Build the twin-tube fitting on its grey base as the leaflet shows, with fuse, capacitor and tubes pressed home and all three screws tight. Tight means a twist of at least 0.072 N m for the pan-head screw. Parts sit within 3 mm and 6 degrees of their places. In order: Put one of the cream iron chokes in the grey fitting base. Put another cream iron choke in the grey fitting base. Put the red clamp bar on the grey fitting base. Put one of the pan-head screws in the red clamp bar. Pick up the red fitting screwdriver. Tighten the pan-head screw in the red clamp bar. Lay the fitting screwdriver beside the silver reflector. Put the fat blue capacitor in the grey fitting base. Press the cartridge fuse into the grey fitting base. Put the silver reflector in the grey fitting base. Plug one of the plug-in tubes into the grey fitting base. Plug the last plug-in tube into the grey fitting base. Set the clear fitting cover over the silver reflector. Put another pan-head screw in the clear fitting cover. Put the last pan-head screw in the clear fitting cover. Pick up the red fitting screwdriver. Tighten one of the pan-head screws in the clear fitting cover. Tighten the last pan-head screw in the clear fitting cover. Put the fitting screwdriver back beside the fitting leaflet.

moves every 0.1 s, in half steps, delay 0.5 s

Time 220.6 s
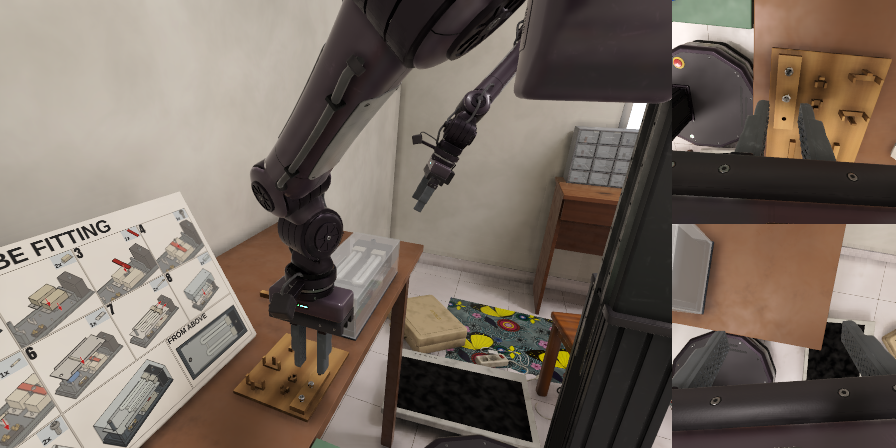C520 R556577503458591506515500599104e635465533 L492598366500600500408500540026e513482311

hold
L500522502
L499544504
L502546502
L502534500
L502518500
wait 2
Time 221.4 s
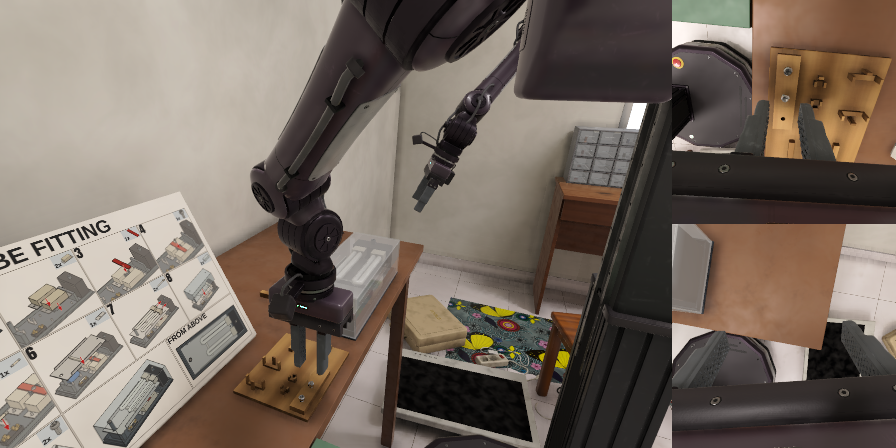C520 R556577503458591506515500599104e635465533 L492602367500600500408500540026e513485313

L500498498500500502474
hold
hold
hold
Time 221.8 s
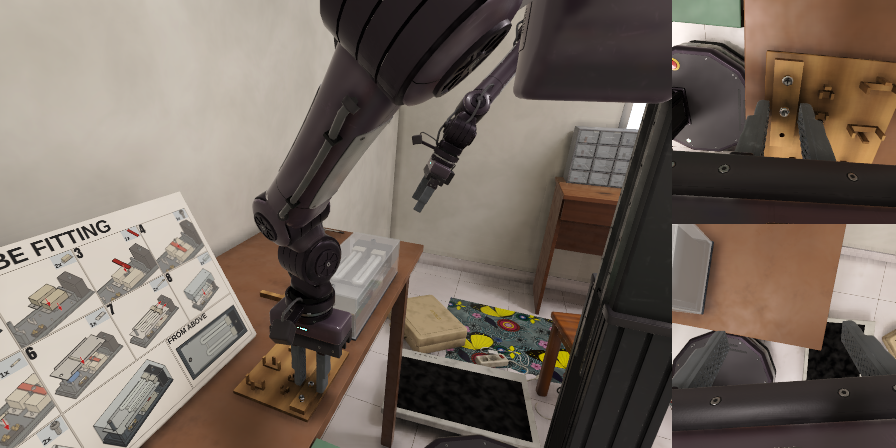C520 R556577503458591506515500599104e635465533 L492608367501600500408501540026e512488315

hold
hold
hold
hold
